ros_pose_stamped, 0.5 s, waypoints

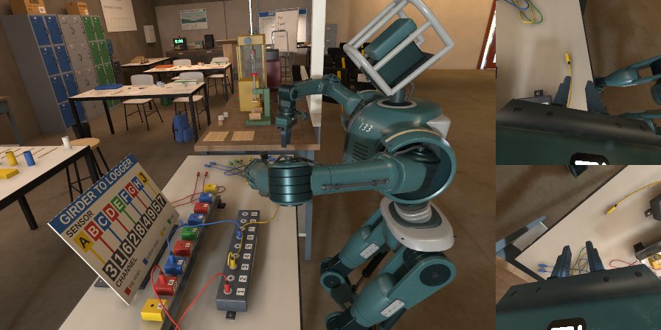R 345 -289 214, 5 -2 -100, 40 92 0, 29. L 385 -47 123, -21 -66 -72, -96 30 1, 29. Base. Camera 334 893 672, 13 -90 -42, -99 -12 -6
right_pose: {position: {x: 0.3451, y: -0.2888, z: 0.2135}, orientation: {x: 0.204, y: 0.979, z: -0.004, w: 0.026}}
right_gripper: {position: 0.0286}
left_pose: {position: {x: 0.3849, y: -0.0467, z: 0.1228}, orientation: {x: 0.552, y: -0.745, z: 0.219, w: 0.304}}
left_gripper: {position: 0.0286}
base: {forward: 0.0000, left: 0.0000, turn_left: 0.000}

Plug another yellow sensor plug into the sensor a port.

right_pose: {position: {x: 0.3184, y: -0.4089, z: 0.2192}, orientation: {x: 0.342, y: 0.938, z: 0.013, w: -0.051}}
left_pose: {position: {x: 0.3914, y: -0.1344, z: 0.0512}, orientation: {x: 0.569, y: -0.704, z: 0.267, w: 0.329}}
base: {forward: -0.0001, left: 0.0000, turn_left: 0.000}
